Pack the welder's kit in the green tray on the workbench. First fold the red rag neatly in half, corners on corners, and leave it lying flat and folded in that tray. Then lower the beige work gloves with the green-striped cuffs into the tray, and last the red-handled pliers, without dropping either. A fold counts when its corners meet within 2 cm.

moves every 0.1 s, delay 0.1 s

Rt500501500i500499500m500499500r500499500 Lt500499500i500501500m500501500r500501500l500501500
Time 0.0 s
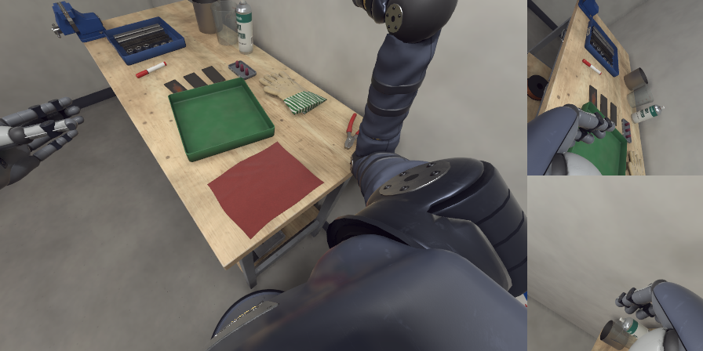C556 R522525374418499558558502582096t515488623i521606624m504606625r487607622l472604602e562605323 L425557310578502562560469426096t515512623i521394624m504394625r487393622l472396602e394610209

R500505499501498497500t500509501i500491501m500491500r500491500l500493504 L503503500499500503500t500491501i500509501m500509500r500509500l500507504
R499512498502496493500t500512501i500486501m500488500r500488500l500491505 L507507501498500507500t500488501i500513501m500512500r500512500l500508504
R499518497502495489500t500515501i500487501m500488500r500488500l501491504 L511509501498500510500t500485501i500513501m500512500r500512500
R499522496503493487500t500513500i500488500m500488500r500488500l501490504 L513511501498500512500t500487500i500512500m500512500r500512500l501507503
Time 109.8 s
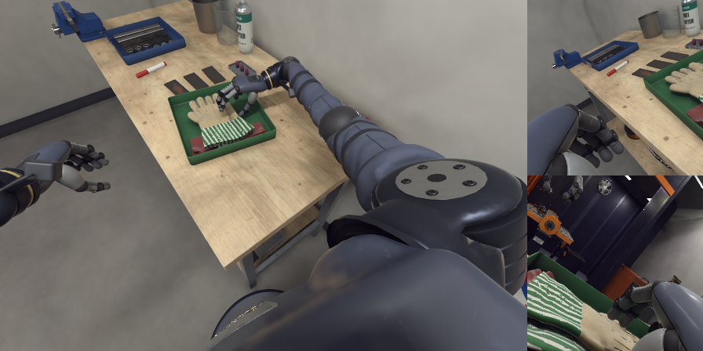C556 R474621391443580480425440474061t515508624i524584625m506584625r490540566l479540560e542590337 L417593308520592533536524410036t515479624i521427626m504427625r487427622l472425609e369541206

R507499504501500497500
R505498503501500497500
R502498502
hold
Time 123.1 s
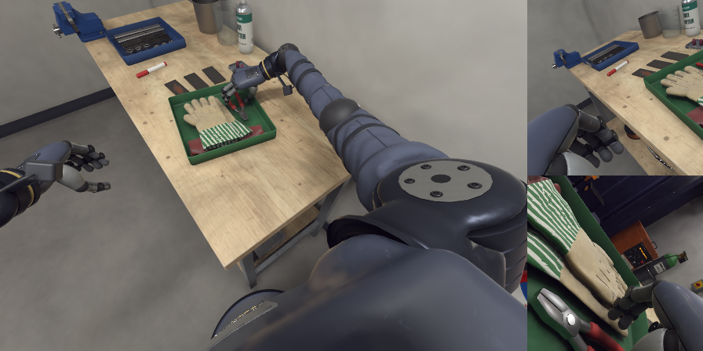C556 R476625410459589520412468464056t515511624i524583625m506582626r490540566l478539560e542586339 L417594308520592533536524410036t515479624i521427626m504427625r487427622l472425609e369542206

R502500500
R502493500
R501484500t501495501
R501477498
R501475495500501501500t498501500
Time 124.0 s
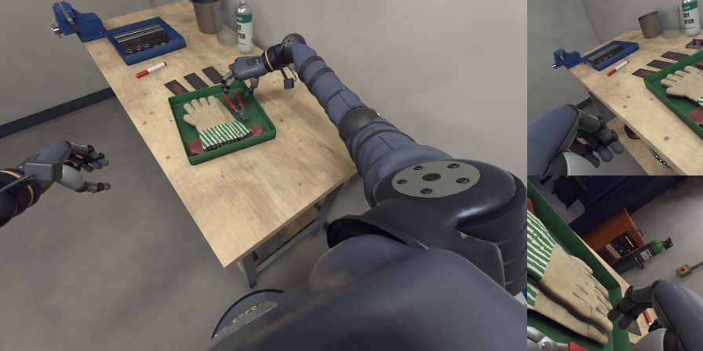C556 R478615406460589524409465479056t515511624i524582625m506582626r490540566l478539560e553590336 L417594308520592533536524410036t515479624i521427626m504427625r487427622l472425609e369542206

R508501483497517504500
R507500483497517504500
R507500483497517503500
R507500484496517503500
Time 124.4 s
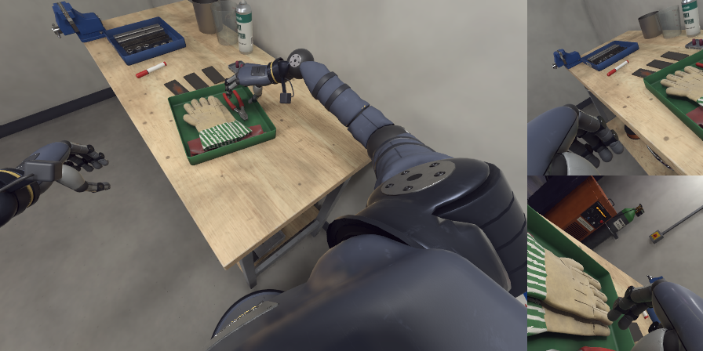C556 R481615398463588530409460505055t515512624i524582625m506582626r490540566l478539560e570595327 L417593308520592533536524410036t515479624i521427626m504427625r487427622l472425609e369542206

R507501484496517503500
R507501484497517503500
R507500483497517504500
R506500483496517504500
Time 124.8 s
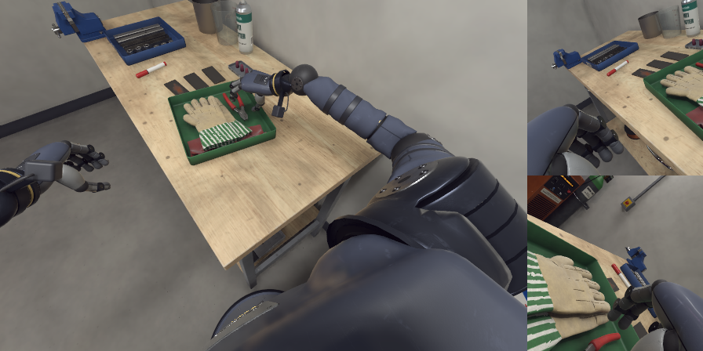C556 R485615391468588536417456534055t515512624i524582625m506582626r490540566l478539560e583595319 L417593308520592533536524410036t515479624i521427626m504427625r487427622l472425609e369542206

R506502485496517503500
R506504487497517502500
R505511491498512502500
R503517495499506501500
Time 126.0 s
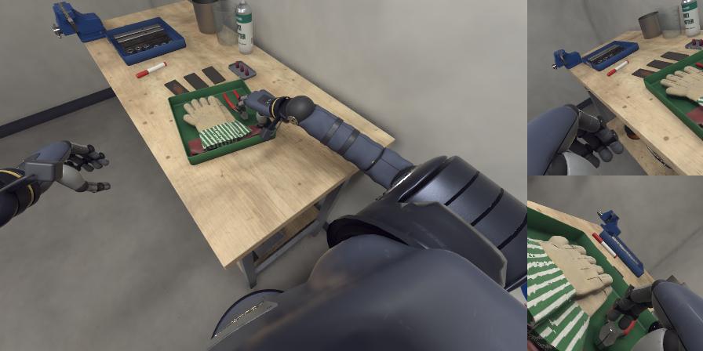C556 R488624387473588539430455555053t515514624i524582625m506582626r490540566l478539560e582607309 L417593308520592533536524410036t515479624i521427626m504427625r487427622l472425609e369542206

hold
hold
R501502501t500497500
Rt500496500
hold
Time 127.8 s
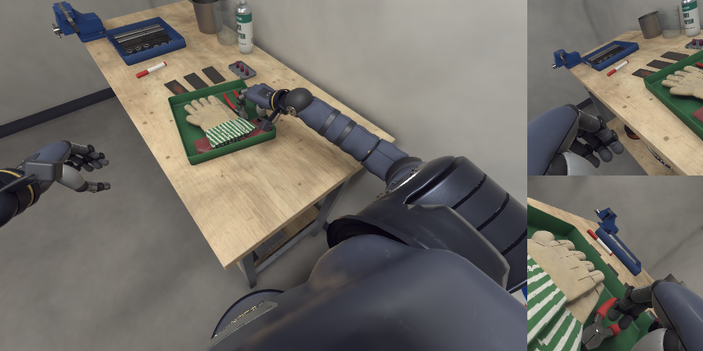C556 R488624393473588539430455555056t515512624i524582625m506582626r490540566l478539560e580605313 L417593308520592533536524410036t515479624i521427626m504427625r487427622l472425609e369542206

hold
Rt499499500
L501500502t500504500i500496500m500496500r501495500l500496500
Rt500499500 L506503512501502501500t500513500i500488500m500487500r501487500l500487500
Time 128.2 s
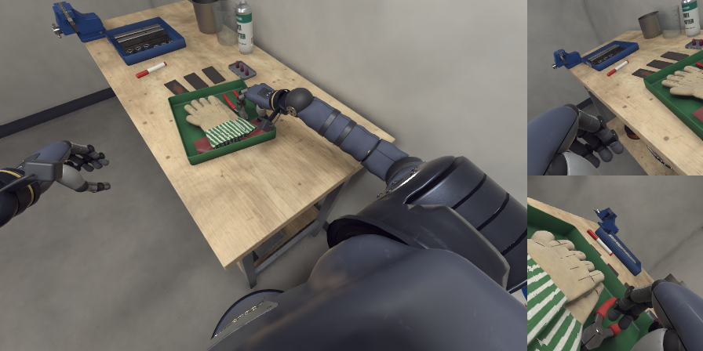C556 R488624393473588539430455555055t515512624i524582625m506582626r490540566l478539560e580605313 L417593308520592533536524410036t515479624i521427626m504427625r487427622l472425609e369542206

L512506524501503502500t500520500i500480500m500481500r500481500l500481498
L517507533501504503500t500517500i500483500m500483500r500484500l500485497
L519508537502505503500t500510500r500490499
L520509539502505503500
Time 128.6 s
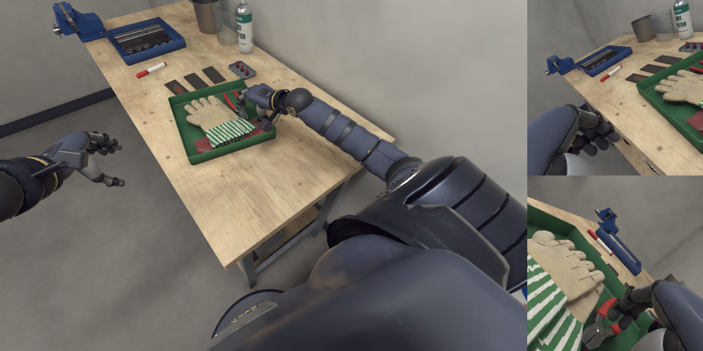C556 R488624393473588539430455555055t514512624i524582625m506582626r490540566l478539560e580605313 L422596317519593533531526409074t515497624i521408626m504409626r487409622l472405607e371543217

L521509540502505504500e516504542
L522509541503505504500e518504540
Rt501498500 L522509542503505504500
L522509542503505504500
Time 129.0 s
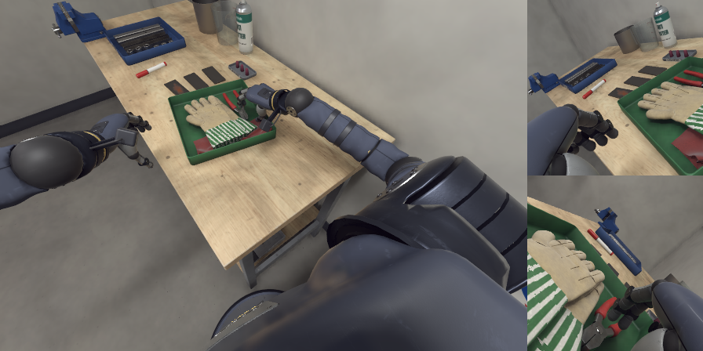C556 R488624393473588539430455555055t514513624i524582625m506582626r490540566l478539560e580605313 L432600337516592534521531407081t515501624i521405626m504405625r488404621l472405607e380545240

L522509542503506504500
L521509542503506503500
Rt501498501 L521510542503505503500
L521510541503505504500
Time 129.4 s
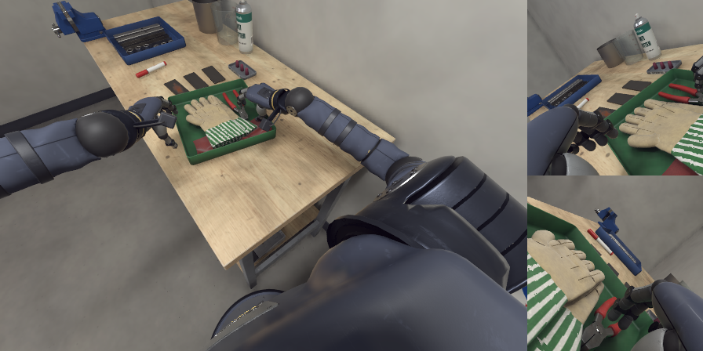C556 R488624393473588539430455555055t515512624i524582625m506582626r490540566l478539560e580605313 L441603354515592536512534407081t515501624i521405626m504405625r488404621l472405607e389548251

L520512539502505504500
Rt501498500 L515518529502504503500
L508524517
L502527507
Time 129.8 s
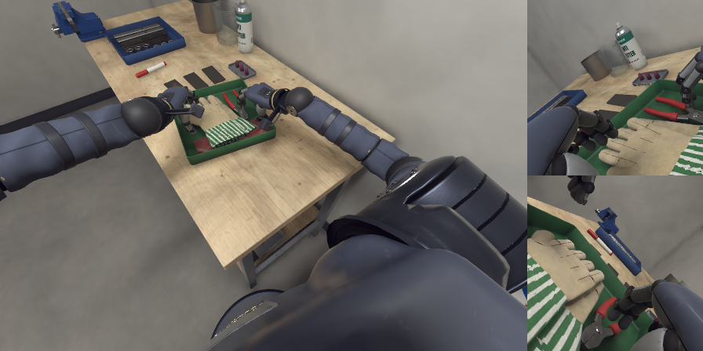C556 R488624393473588539430455555054t515513625i524582625m506582626r490540566l478539560e580605313 L450609370513592537503537407081t515501624i521405626m504405625r488404621l472405607e403553263

L499525502
L499520500
L500516500
L500511500
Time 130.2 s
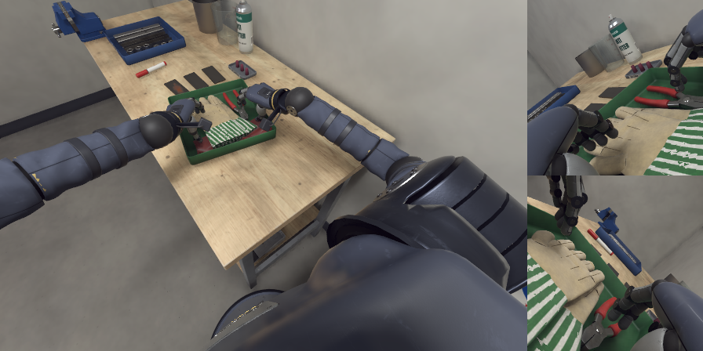C556 R488624393473588539430455555055t515512625i524582625m506582626r490540566l478539560e580605313 L450620372513592538503538408081t515501624i521405626m504405625r488404621l472405607e406561265

Rt501497500 L499507500
L496503501
L493501501
L490501501
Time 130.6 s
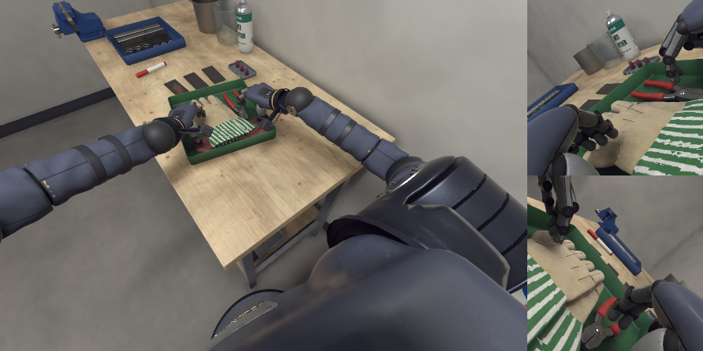C556 R488624393473588539430455555055t515512625i524582625m506582626r490540566l478539560e580605313 L450623372513592538503538408081t516501625i521405626m504405625r488404621l472405607e406564265

L489501501
L493501501t498501500
hold
hold
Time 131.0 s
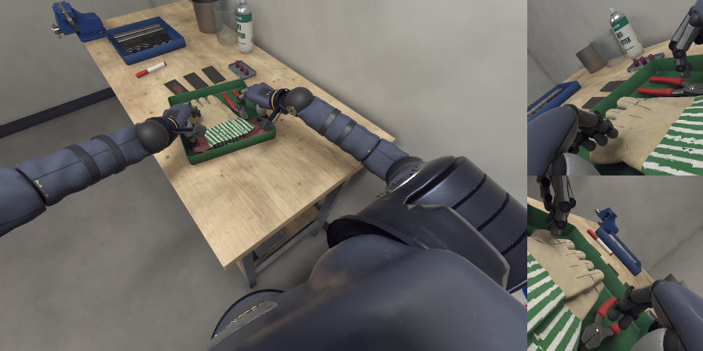C556 R488624393473588539430455555055t515512625i524582625m506582626r490540566l478539560e580605313 L446623372513592538503538408080t517500625i521405626m504405625r488404621l472405607e405563264

Lt497502499
Rt500497499 L499501501t496502499
L495501502
L492501503
L491501504
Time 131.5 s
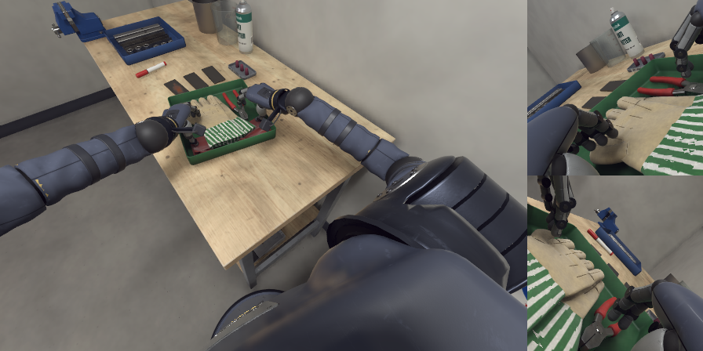C556 R488624393473588539430455555055t516512624i524582625m506582626r490540566l478539560e580605313 L446623372513592538504538408081t516501624i521405626m504405625r488404621l472405607e405563264

L492501504t496501500
Rt499498501 L495501503
hold
hold
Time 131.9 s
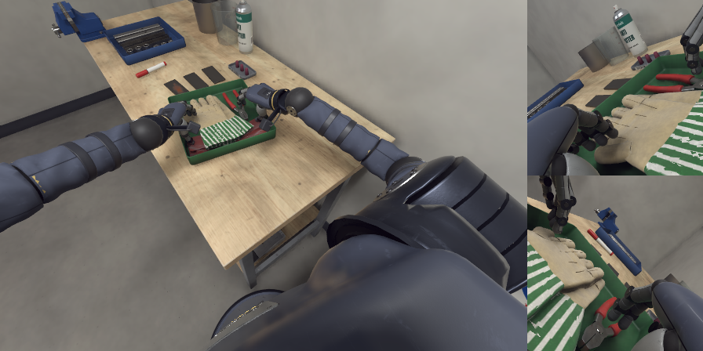C556 R488624393473588539430455555055t516512624i524582625m506582626r490540566l478539560e580605313 L443623374513592538504538408081t516501625i521405626m504405625r488404621l472405607e405562264

hold
R499495501t498488500i500508501m500508500 L499493500t496511498i500494500m500491500r500491500l500493496
R499487501t498477499i500516501m500517500 L499484500t496515497i500489499m500489500
R500479501t499471495i500519500m500523500 L500476500t500510497r500493500l500493497
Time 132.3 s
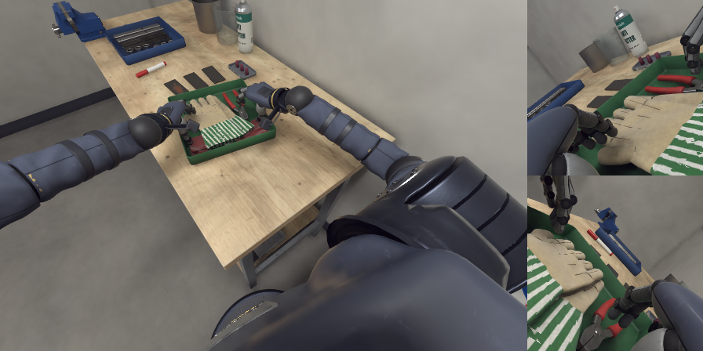C556 R488621393473588538430455555076t514500625i524591626m506590626r490540566l478539560e580604313 L442620374512592538504538408096t512511623i521398625m504397626r488397622l473402606e404559264

R502475500t501486497m500516499 L499473496t503502500r500496500l499494497e495475499
R508473500500503500500t501497499i500507498 L494472486t503498501l499495497
R515473500500507499500t501503501 L489473476t502498501m500499500
R522474501500510499500t500502501 L485475468500499499500
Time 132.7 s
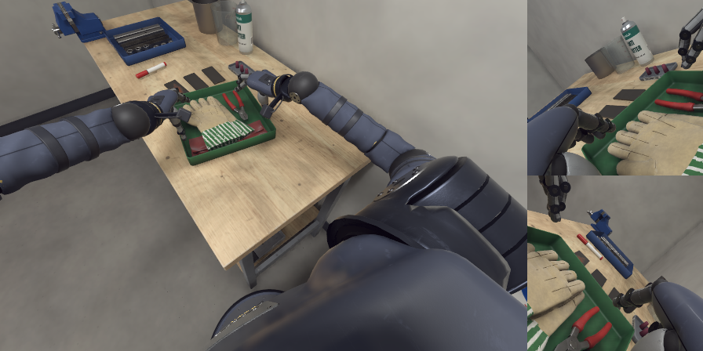C556 R490612393475588539432455557096t515486622i524603625m506606625r490540566l478539560e581601315 L440610370512592538503538408096t515514622i521396625m504394625r488393622l472397603e401552262

R527474502500512499500 L483476464
R530475503500513498500 L483478463499499499500
R531476503500513498500 L484478464499499498500
R530477503500512498500 L485479466
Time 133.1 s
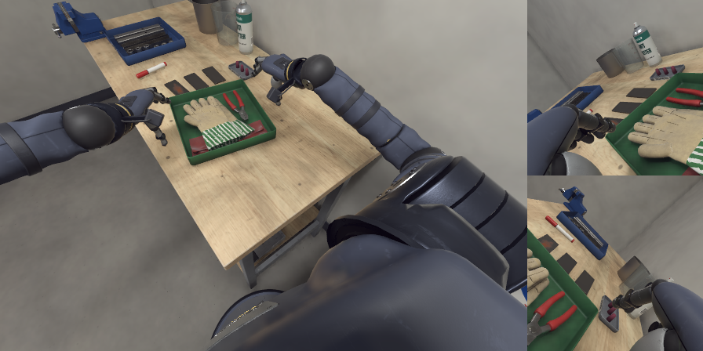C556 R503601395484589543443456569096t515487623i524602626m506606625r490540566l478539560e586598314 L433600354513591539506538408096t515513623i521396625m504394626r488393622l473398604e388545249

R527479503499511498500 L485480467499499499500
R524481503499511499500 L487483471
R520484502500509499500 L489486476
R512491501500505499500 L493492486
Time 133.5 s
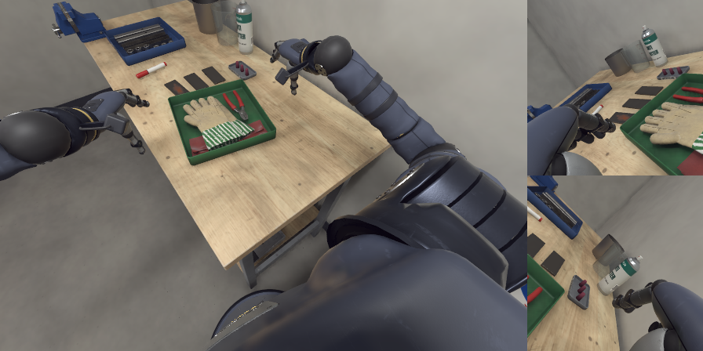C556 R516591396494589545455457579096t515488623i524602626m506606625r490540566l478539560e590594314 L426591339514591538508538408096t515513623i521396625m504394626r488393622l473398604e378537233

hold
hold
hold
hold
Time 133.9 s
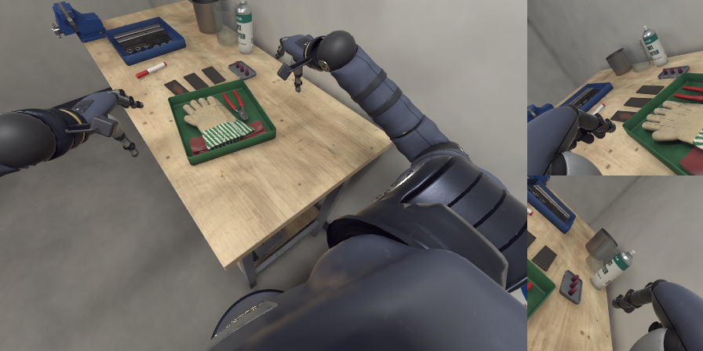C556 R517590396495589544456458579096t515488623i524602626m506606625r490540566l478539560e590593314 L426590338514591538507537408096t515513623i521396625m504394626r488393622l472398604e378536232

hold
hold
hold
hold
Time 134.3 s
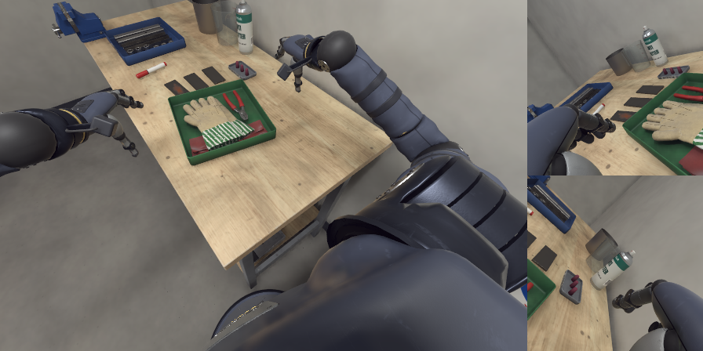C556 R517590396495589545456458579096t515488623i524602626m506606625r490540566l478539560e590593315 L426590338514592538507537408096t515513623i521396625m504394626r488393622l472398604e378536232

hold
hold
hold
hold
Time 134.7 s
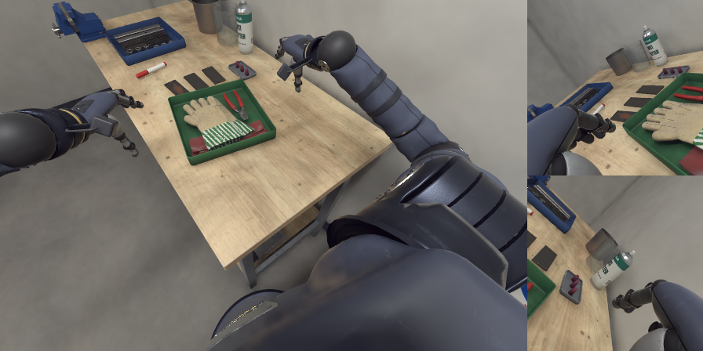C556 R517590396495589545456458579096t515488623i524602626m506606625r490540566l478539560e590593315 L426590338514592538507537407096t515513623i521396625m504394626r488393622l472398603e378536232

hold
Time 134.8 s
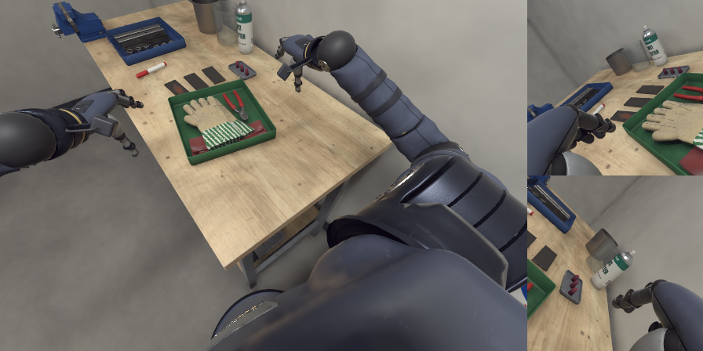C556 R517590396495589545456458579096t515488623i524602626m506606625r490540566l478539560e590593315 L426590338514592538507537407096t515513623i521396625m504394626r488393622l472398603e378536232

hold
hold
hold
hold
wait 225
done
